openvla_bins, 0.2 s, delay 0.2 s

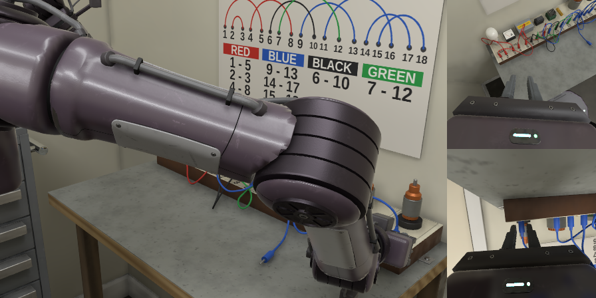R 310 159 886, 59 5 81, -78 -22 58, 21. L -271 -167 1125, 54 71 46, 20 42 -88, 24. Base. Camera 512, 0 -94 -34

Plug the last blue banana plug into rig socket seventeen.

106 132 104 127 128 129 49 128 128 128 128 128 128 56 128 128 128
